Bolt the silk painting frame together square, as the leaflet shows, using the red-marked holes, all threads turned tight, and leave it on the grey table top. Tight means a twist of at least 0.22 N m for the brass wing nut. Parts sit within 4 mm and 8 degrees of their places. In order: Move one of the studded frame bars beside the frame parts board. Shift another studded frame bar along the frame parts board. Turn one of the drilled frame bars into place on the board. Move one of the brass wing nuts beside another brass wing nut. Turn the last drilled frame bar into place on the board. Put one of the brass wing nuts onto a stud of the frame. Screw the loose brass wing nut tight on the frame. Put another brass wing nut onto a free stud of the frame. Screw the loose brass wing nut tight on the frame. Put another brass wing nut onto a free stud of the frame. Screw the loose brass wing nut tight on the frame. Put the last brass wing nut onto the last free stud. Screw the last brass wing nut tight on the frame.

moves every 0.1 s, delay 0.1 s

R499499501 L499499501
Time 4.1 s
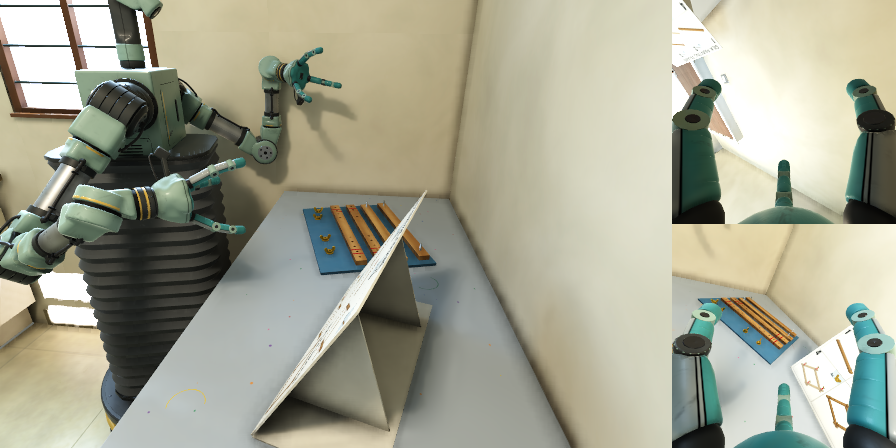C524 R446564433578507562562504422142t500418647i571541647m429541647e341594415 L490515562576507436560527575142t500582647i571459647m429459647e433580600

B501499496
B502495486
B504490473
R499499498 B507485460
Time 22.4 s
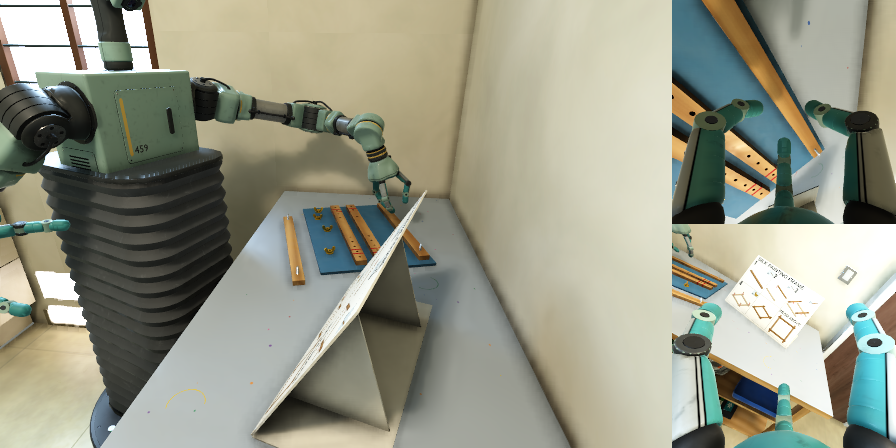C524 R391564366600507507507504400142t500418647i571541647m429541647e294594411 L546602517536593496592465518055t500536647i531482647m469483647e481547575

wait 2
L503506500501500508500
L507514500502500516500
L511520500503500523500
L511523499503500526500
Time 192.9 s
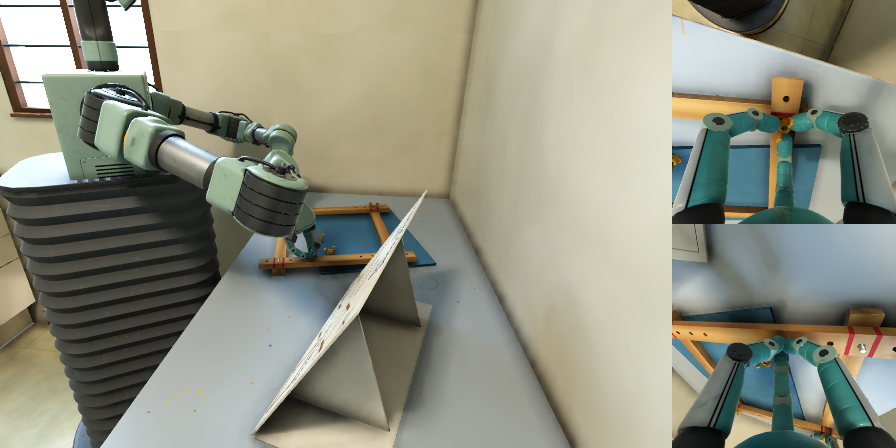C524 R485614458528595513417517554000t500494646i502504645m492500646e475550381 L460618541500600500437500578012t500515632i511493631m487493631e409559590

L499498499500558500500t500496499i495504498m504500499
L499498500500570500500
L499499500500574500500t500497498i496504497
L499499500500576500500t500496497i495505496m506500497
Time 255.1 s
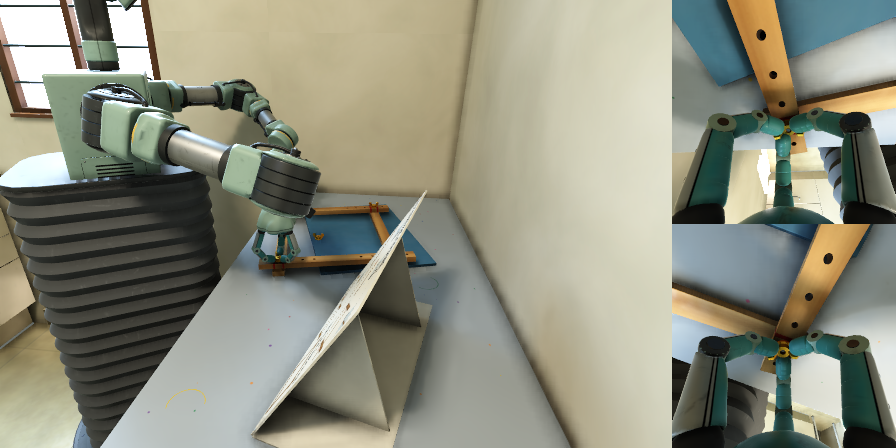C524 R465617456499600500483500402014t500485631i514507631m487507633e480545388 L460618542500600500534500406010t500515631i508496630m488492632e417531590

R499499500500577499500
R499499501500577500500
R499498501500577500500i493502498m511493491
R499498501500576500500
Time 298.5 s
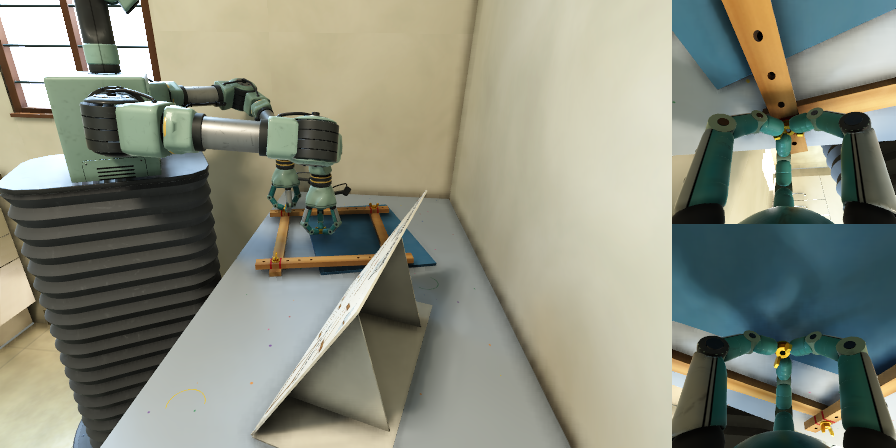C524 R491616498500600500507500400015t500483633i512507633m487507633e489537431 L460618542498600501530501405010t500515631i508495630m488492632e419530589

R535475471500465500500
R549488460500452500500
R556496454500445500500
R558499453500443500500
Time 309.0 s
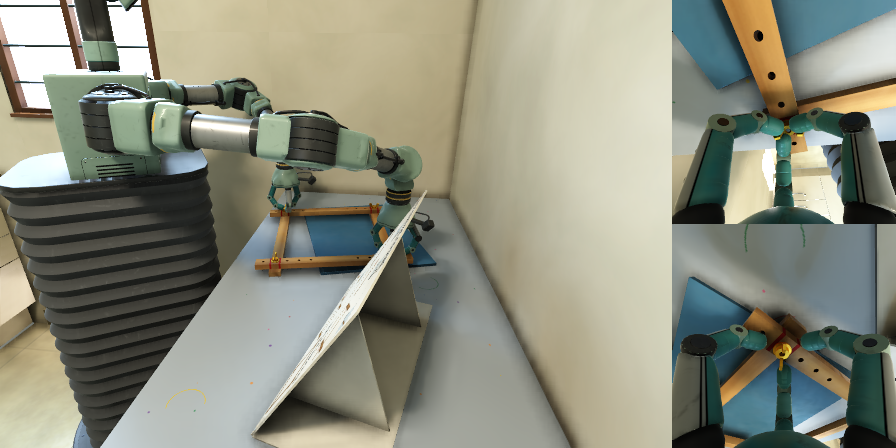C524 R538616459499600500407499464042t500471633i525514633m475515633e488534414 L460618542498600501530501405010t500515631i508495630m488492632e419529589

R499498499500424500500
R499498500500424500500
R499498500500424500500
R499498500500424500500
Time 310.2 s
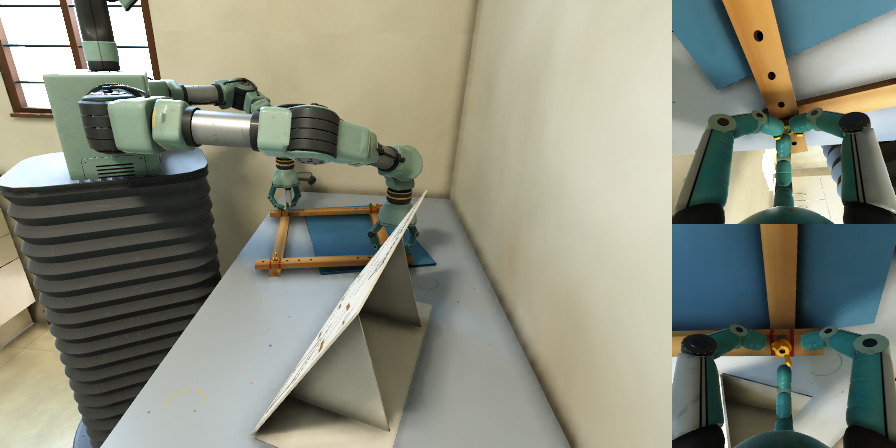C524 R539615459500600500588500453042t500471633i525514633m475515633e489531416 L460618542498600501530501405010t500515631i508495630m488492632e419529589

hold
Rt500506500i496498500m504498500
Rt500507500m504497500
Ri495498500m504497500
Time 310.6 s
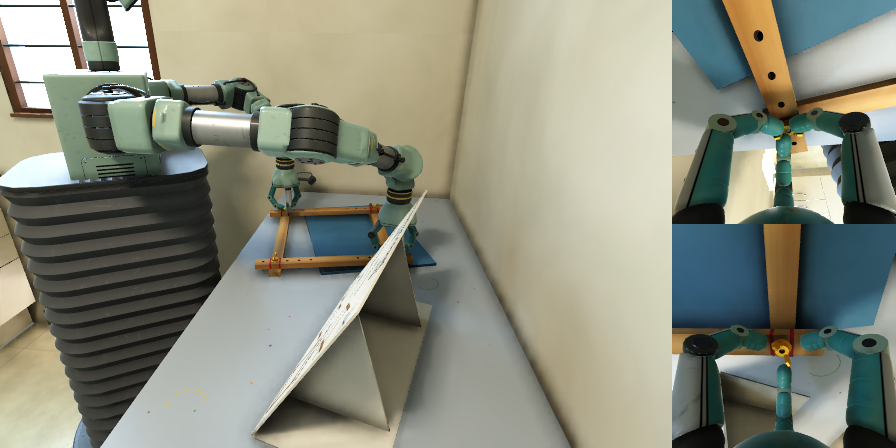C524 R539615459500600500589500454038t500473633i524514633m476514633e489531416 L460618542498600501530501405010t500515631i508495630m488492632e419529589

Rt500503500i495497500m504497500
Rt500503500i496497500m504498500
Ri496497500m505498500
Rt500503500i495497500m505498500
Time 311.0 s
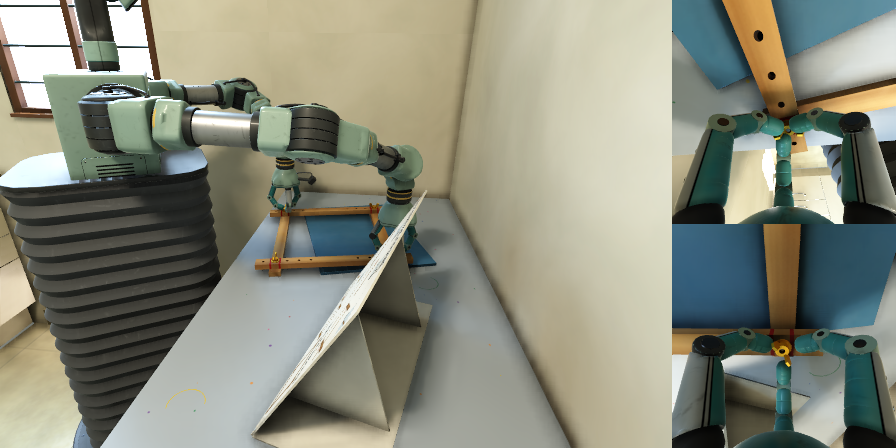C524 R539615459500600500589500454027t500479633i518510633m481511633e489531416 L460618542498600501530501405010t500515631i508495630m488492632e419529589

Rt500499500i495498500m504497500
Ri495498500m504497500
Ri495497500m504497500
Ri495497500m505498500
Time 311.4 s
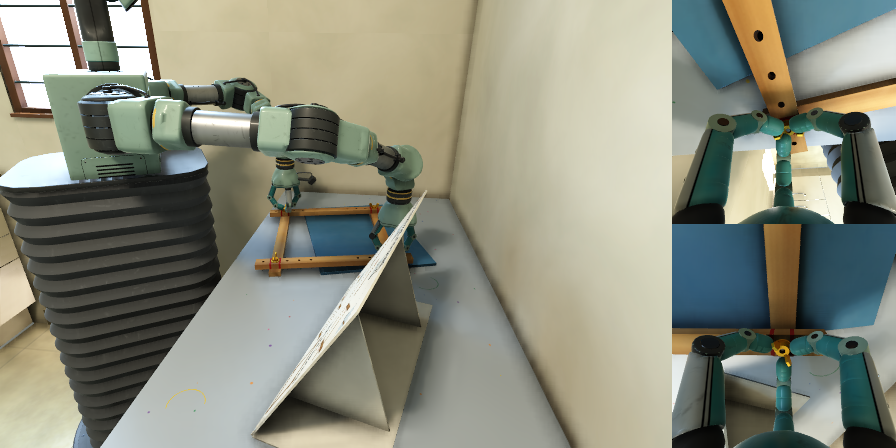C524 R539615459500600500589500454019t500478633i513508633m486508633e489531416 L460618542498600501530501405010t500515631i508495630m488492632e419529589

Rt500502499i498499499m502499499
Rt500505498i495497496m505498496
Rt500508496i492495493m508496493
R498499500500503500500t500507496i491495492m509496493
R497498500500524500500
R497498499500547500500
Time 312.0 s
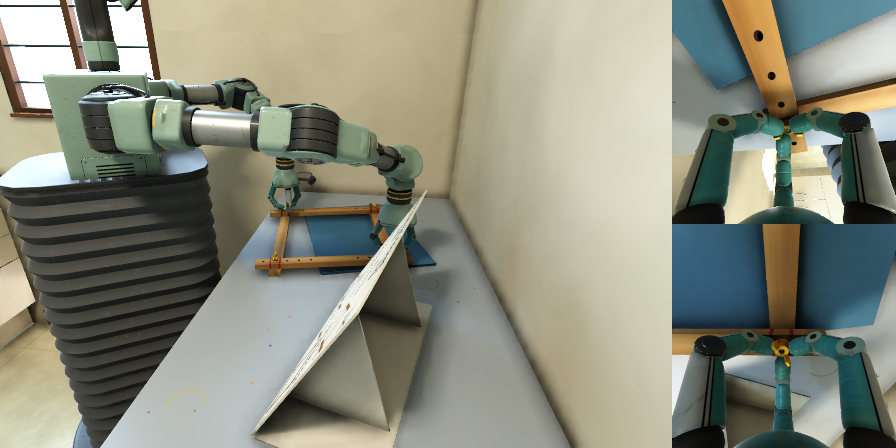C524 R539615459500600500588500453015t500482632i513508633m488505631e489531416 L460618542498600501530501405010t500515631i508495630m488492632e419529589

R497498500500565500500t500504498i492495494m505499497
R497498500500572500500t500502499i493496496m504499498
R497498500500575500500t500503498i492496495
R498498500500576500500m505498497
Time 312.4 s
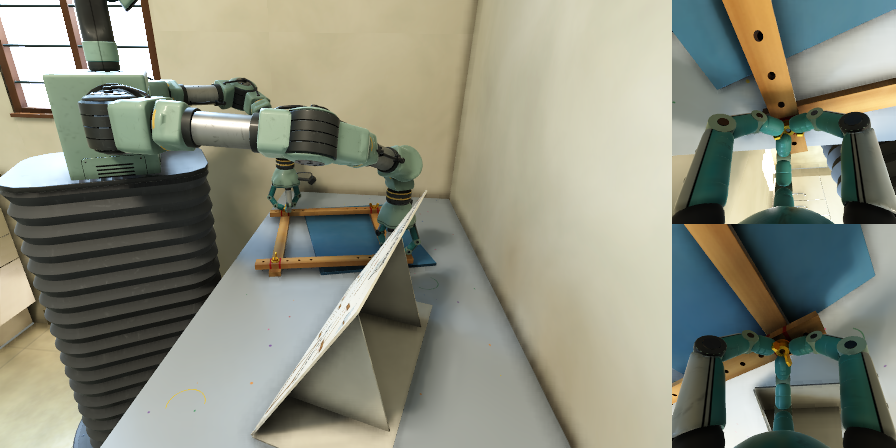C524 R539615459500600500546500411014t500482632i513507633m489505631e488532415 L460618542498600501530501405010t500515631i508495630m488492632e419529589

R498498500500576500500t500504498i490495494m506498496
R498498500500576500500t500505497i490494493m507498495
R498498500500576500500
R498498500500576500500
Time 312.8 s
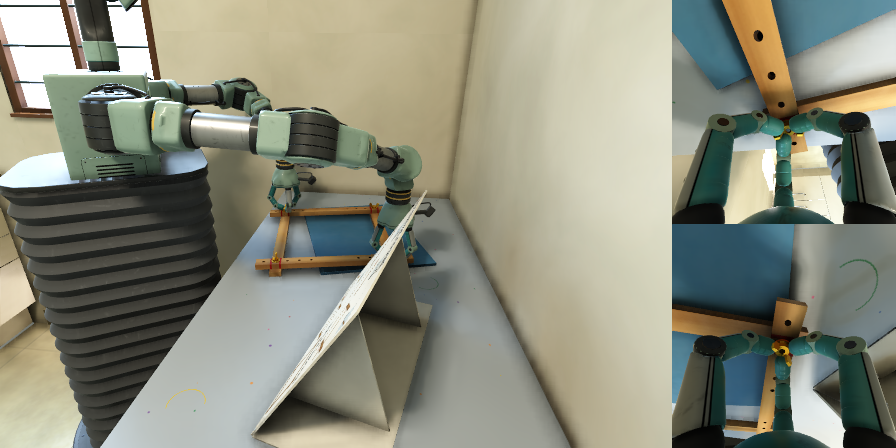C524 R538615459500600500452500412014t500482631i513507633m489505631e488533414 L460618542498600501530501405010t500515631i508495630m488492632e419529589

R498498500500577500500
R499498500500577500500
R499498500500577500500
R499498500500576500500
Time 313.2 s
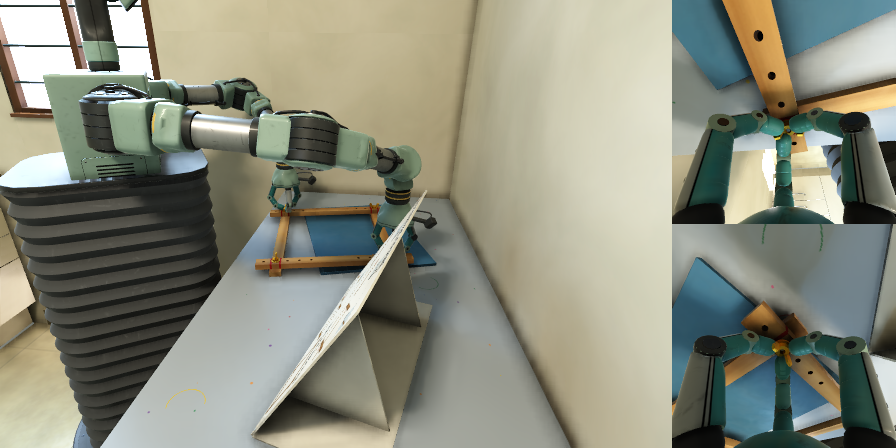C524 R538616460500600500402500480014t500482631i513508633m489505631e488535414 L460618542498600501530501405010t500515631i508495630m488492632e419529589

R499498500500576500500e499503503
R499498500500576500500
R500498500500577500500
R500498500500577500500
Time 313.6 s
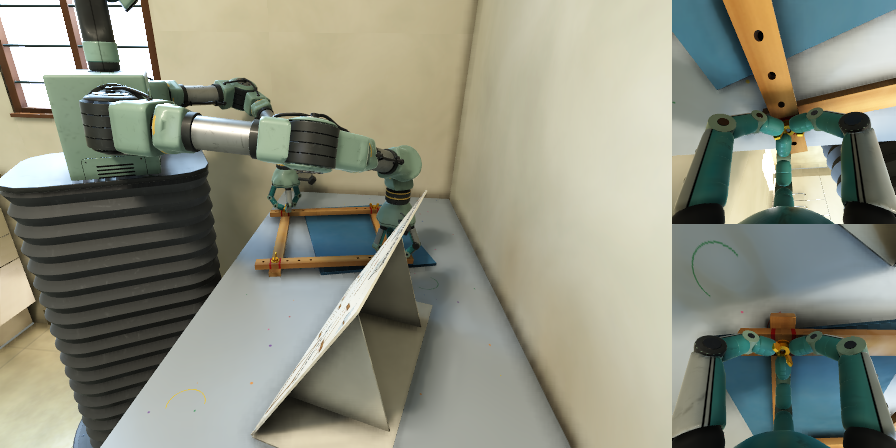C524 R538616460499600500415500552014t500483631i513508633m489505631e488535414 L460618542498600501530501405010t500515631i508495630m488492632e419529589

R500498500500576499500
R500498499500576499500
R499498499500576499500
R499498499500576500500
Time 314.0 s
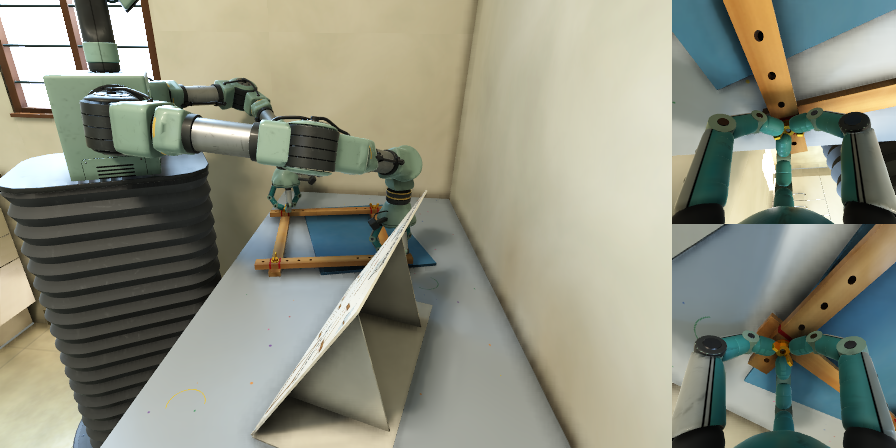C524 R539616460500600500485500599014t500482631i513508633m490505631e488537414 L460618542498600501530501405010t500515631i508495630m488492632e419530589

R499498499500576500500
R499498500500572500500
R499498500500552500500
R499498500500529500500
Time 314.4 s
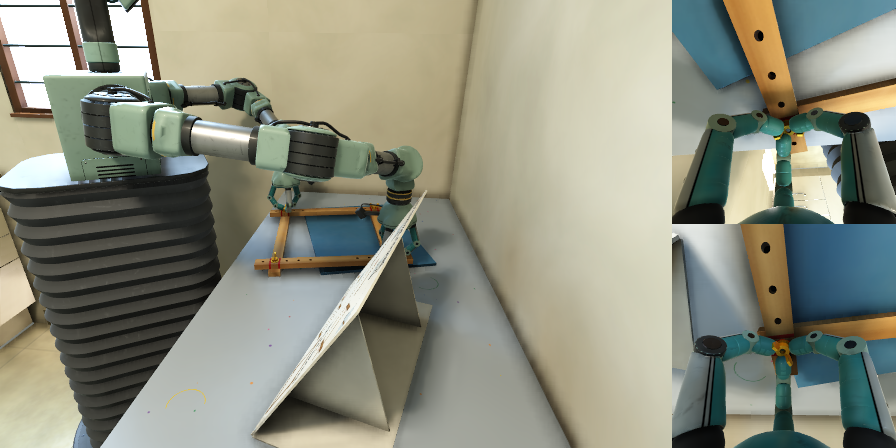C524 R539616460500600500571500570014t500482631i513507633m490505631e488539413 L460618542498600501530501405010t500515631i508495630m488492632e419530589

Rt500502499i493496495m503499498
hold
hold
hold
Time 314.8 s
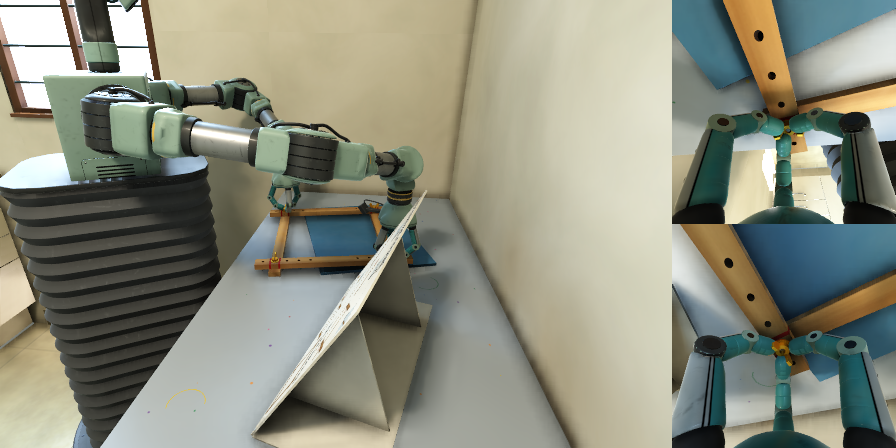C524 R539616460500600501582500557014t500482632i513507633m490505631e488540413 L460618542498600501530501405010t500515631i508495630m488492632e419530589

Rt500501499i494497496m502500499
Rt500497500i501501498m495504501
Rt500491502i509506499m488508502
R498498501t500490501i512507500m486509502
Rt500491501m489507501
Rt500496500
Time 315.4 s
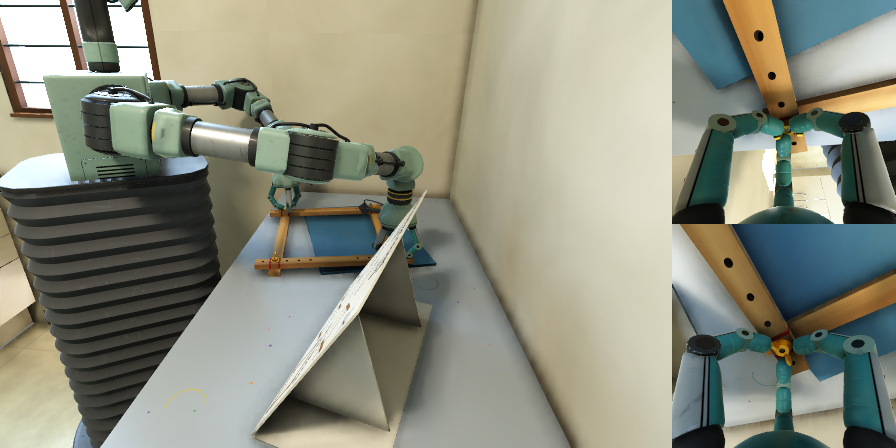C524 R539616460500600501582500557031t500474633i519511632m481511632e488540413 L460618542498600501530501405010t500515631i508495630m488492632e419530589

R498498500500487499500t500499500
R497498501500464499500
R497498501500442499500
R497498501500429500500
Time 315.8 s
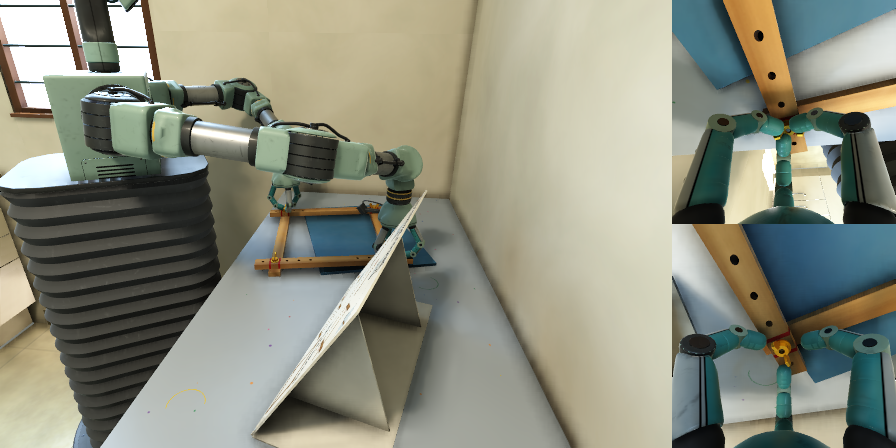C524 R539616460500600500573499568042t500470633i525514633m475514632e488539413 L460618542498600501530501405010t500515631i508495630m488492632e419530589

R497498500499424500500
R497498501500422500500
R496499500500422500500
R496498500500422500500
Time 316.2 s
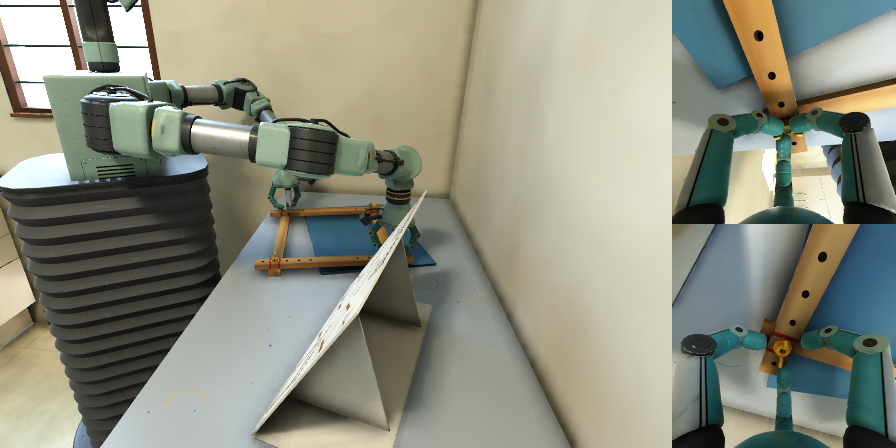C524 R539615460500600500499500600042t500471633i525514633m475514632e488537413 L460618542498600501530501405010t500515631i508495630m488492632e419530589

R497498499500422499500
R497498498500422499500
R497498498500423500500
R498498498500423500500
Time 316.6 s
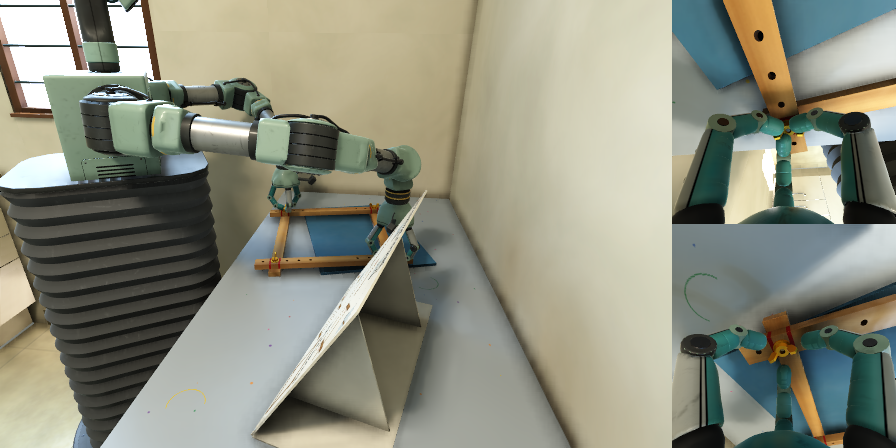C524 R538615460500600501415500553042t500471633i525514633m475514632e488535413 L460618542498600501530501405010t500515631i508495630m488492632e419530589

R498498499500422500500
R499498498500422499500
R499498498500422500500
R499498498500422500500
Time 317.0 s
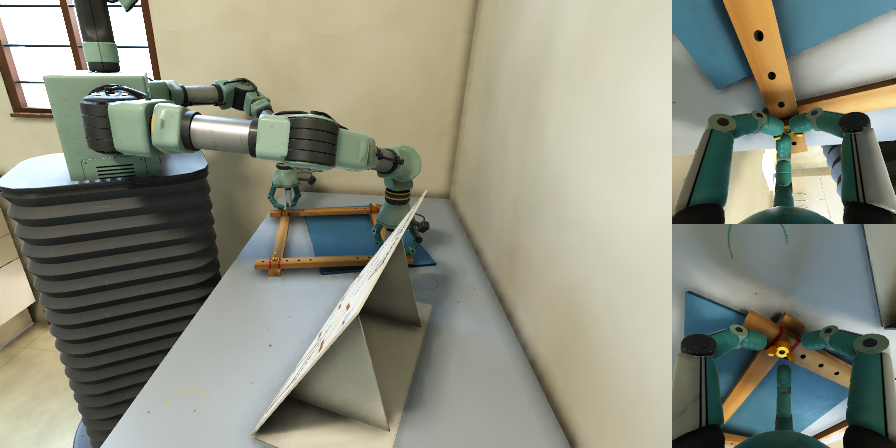C524 R538615459500600500402500479042t500471633i525514633m475514632e488534413 L460618542498600501530501405010t500515631i508495630m488492632e419530589

R499499499500422500500
R500499500500422499500
R500498500500422499500
R500498500500422500500
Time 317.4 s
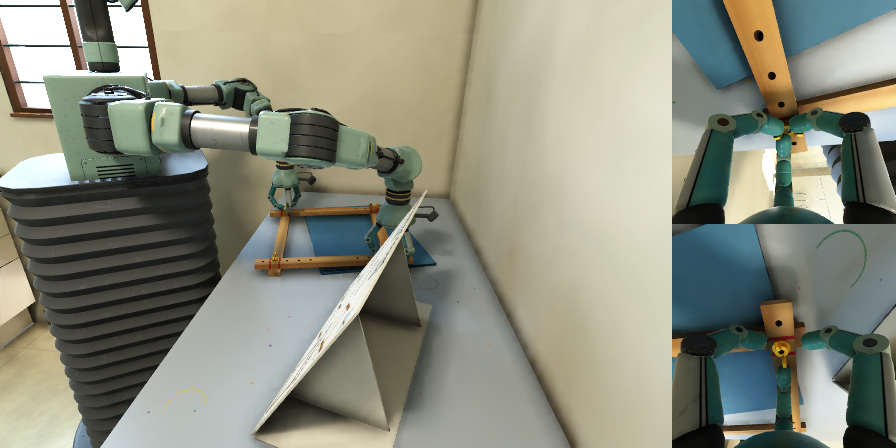C524 R538616459499600500455500411042t500471633i525514633m475514632e488533414 L460618542498600501530501405010t500515631i508495630m488492632e419530589

R499498500500422500500
R499498500500423500500
R499498500500422500500
R499498501500422500500
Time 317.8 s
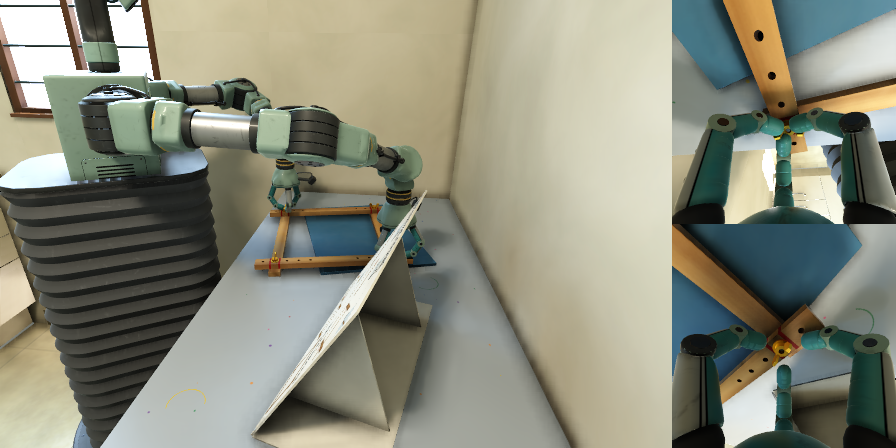C524 R539615459500600500540500409042t500471633i525514633m475514632e488532414 L460618542498600501530501405010t500515631i508495630m488492632e419530589

R499499501500435500500
R499499501500459500500
hold
hold
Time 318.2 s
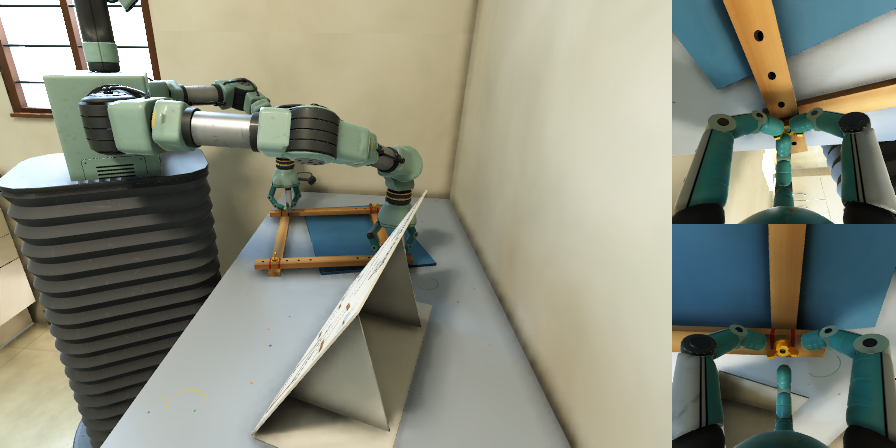C524 R539616459500600500592500461042t500471633i525514633m475514632e489531415 L460618542498600501530501405010t500515631i508495630m488492632e419530589

R498498500
hold
Rt500506500i496498500m503498500
Rt500507500i495498500m504498500
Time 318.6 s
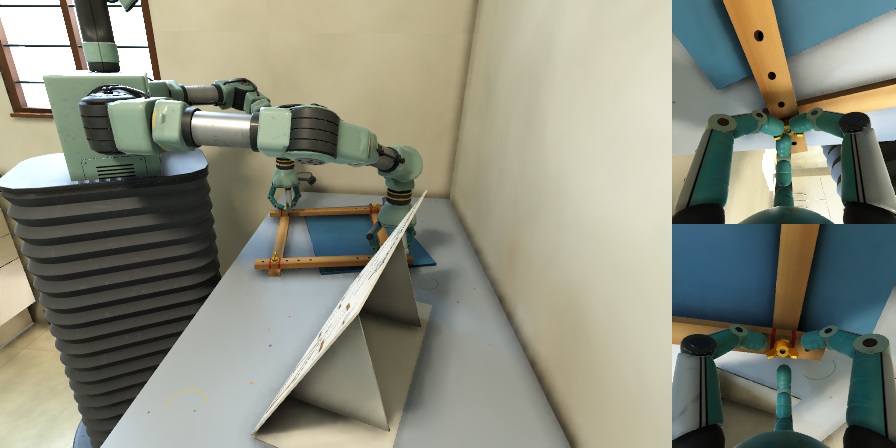C524 R539616459500600500594500466042t500471633i525514633m475514632e489531415 L460618542498600501530501405010t500515631i508495630m488492632e419530589

Ri495498500m504498500
Rt500503500i495497500m504498500
Rt500502500i495497500m504498500
Rt500502500i495497500m504497500
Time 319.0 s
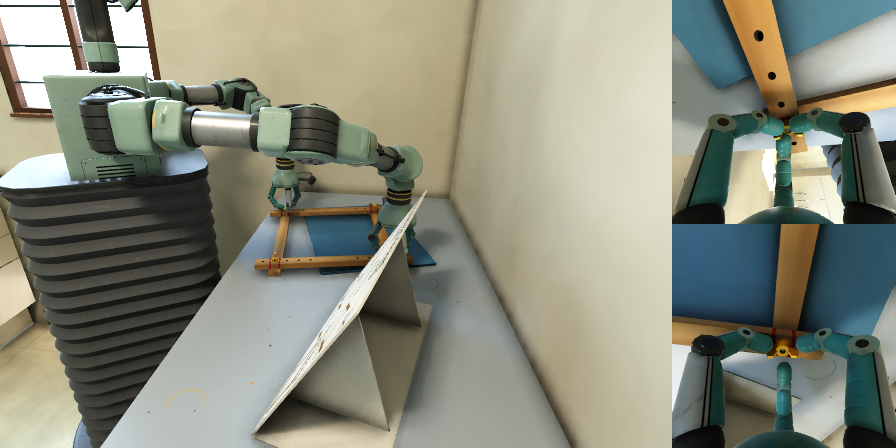C524 R539615459500600500594500465030t500478633i520511633m480512632e489531415 L460618542498600501530501405010t500515631i508495630m488492632e419530589

Rt500503500i495497500m504497500
Rt500504499i499500499m504497500
Rt500504500i500500499m504498500
Rt500499500m504498500
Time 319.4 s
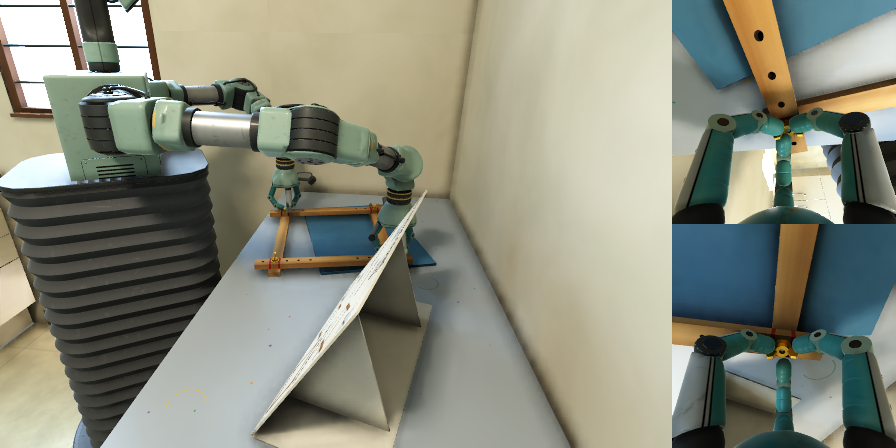C524 R539615459500600500594500465022t500481633i517510633m484509633e489531415 L460618542498600501530501405010t500515631i508495630m488492632e419530589

Rm504498500
Rm504498500
Rm504498500
Rm502499500
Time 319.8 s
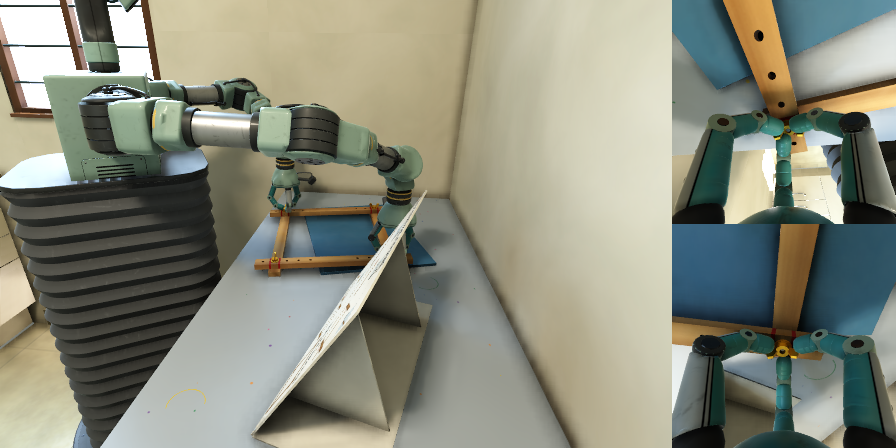C524 R539615459500600500594500465020t500479633i518510633m489507633e489531415 L460618542498600501530501405010t500515631i508495630m488492632e419530589

Rt500503499i496498498m503499498
Rt500506497i493496496m505497495
R498498500500504500500t500507496i491495494m508496493
R498498500500524500500m508495494
R498498500500548499500i492497496
R498498500500566499500t500504498i492498496
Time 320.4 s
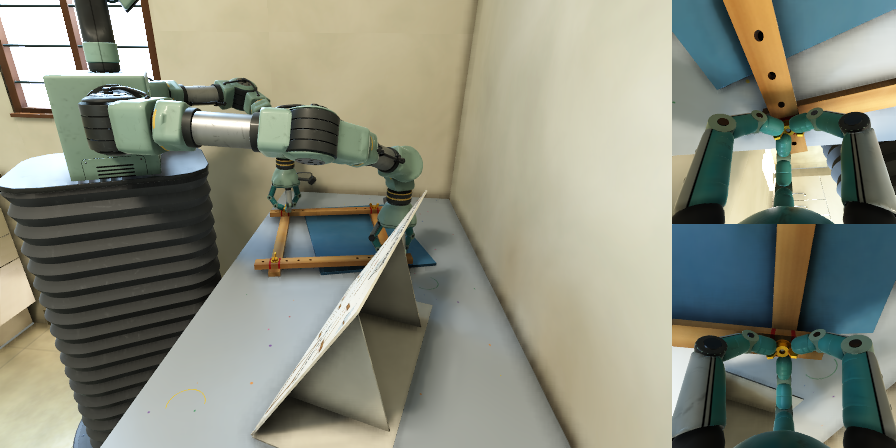C524 R539616459500600500591500459017t500482632i516508632m489507632e489531415 L460618542498600501530501405010t500515631i508495630m488492632e419530589

R497497500500574499500i491499496m509495494
R497498500500577500500i490499495m510495493
R497498500500578500500
R497498501500578500500m510494492
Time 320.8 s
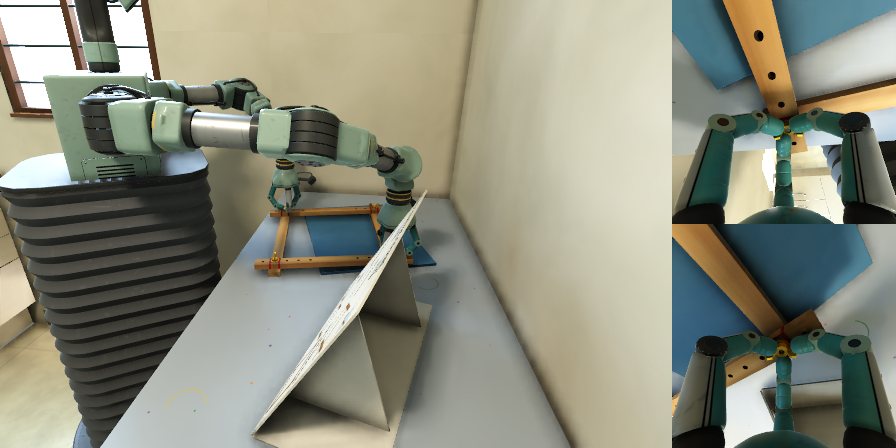C524 R538616459500600499536499407016t500483631i516508632m488507633e488532415 L460618542498600501530501405010t500515631i508495630m488492632e419530589

R497498501500578499500
R498498501500578499500m511495492
R498498501500578499500i491499495e500503503
R498498501500578500500
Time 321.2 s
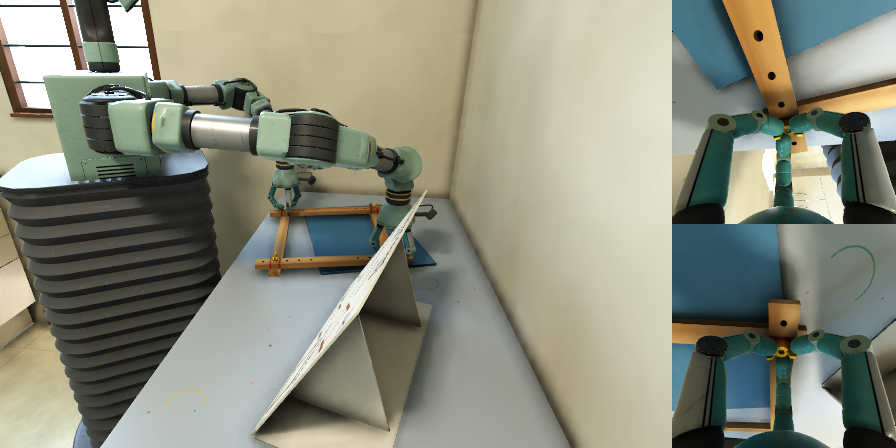C524 R538616459499600500450499413016t500483631i516508632m488506633e488533414 L460618542498600501530501405010t500515631i508495630m488492632e419530589

R499497501500578500500i490499495 Li492496497m511514488
R499498501500578500500
R499498501499578500500
R499498500499578500500i490499494
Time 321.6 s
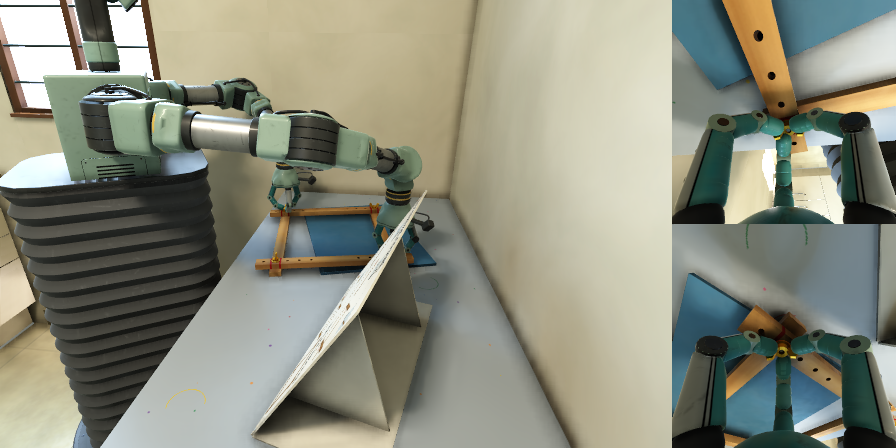C524 R538616460499600501401499484016t500483631i516508632m488506633e488534414 L460618542498600501530501405010t500515631i508495630m488492632e419529589

R499498500499578500500t500502499
R500498500499578500500i490499494
R500498500499578500500t500502500
R500498499500579500500
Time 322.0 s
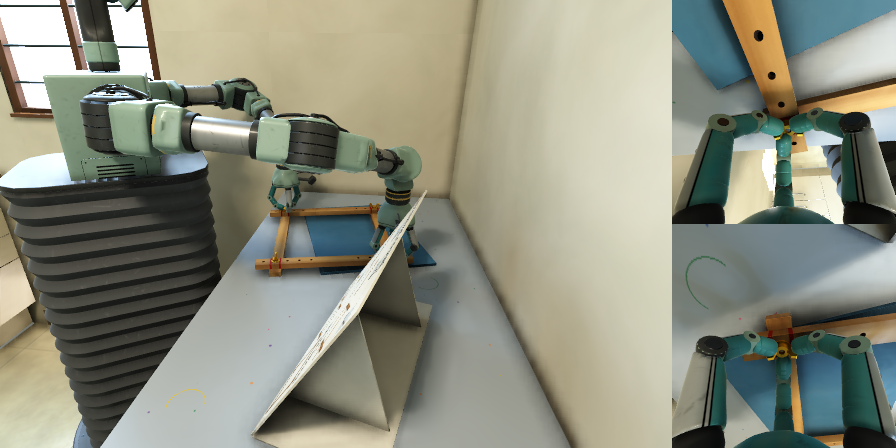C524 R538616460500600501433499574016t500484631i516509633m488507633e488536414 L460618542498600501530501405010t500515631i508495630m488493632e419529589

R500498499500579500500
R500498499500578500500m512495491
R500498499500578501500
R499498498500578501500
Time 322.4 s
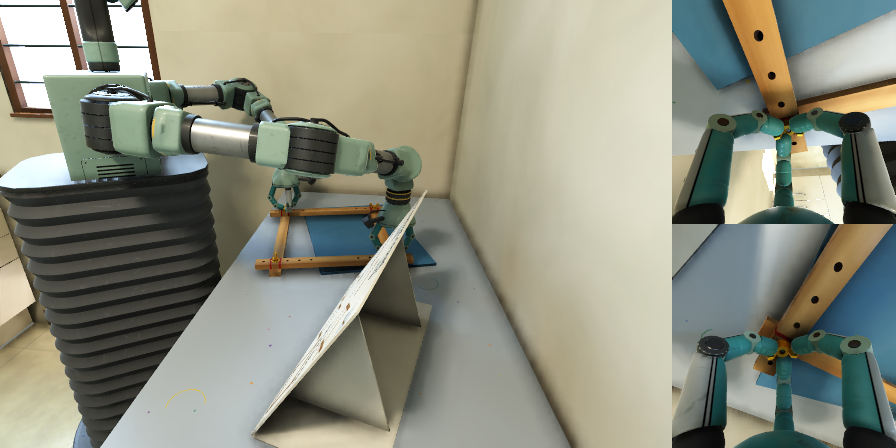C524 R539616460501600501504499600016t500484632i516509633m488507633e488538413 L460618542498600501530501405010t500515631i508495630m488493632e419529589

R499498498500574501500t500501499
R499498499500554500500i489500493
hold
Rt500501500i489500494
